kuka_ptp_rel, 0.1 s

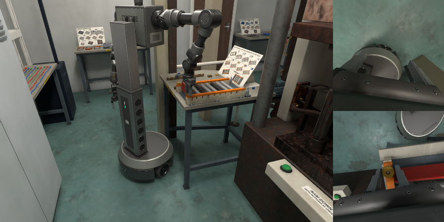R joints 29 100 -123 130 4 -31 106, 38 -501 947, 0 0 -100, 40 91 0, 35. L joints 1 29 -122 45 15 -18 -146, -20 384 562, 0 0 -100, 98 17 0, 110. Torso joints 924. Base. Camera -1023 -1353 1549, 62 63 -48, 70 -71 -2

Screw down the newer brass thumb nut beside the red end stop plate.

R: PTP_REL {A1 0.11, A2 -0.15, A3 -0.17, A4 -0.01, A5 0.01, A6 -0.13, A7 -12.40}
R: GRIP(43.9)
L: PTP_REL {A1 0.02, A2 0.04, A3 -0.01, A4 0.10, A5 0.02, A6 -0.05, A7 -0.02}
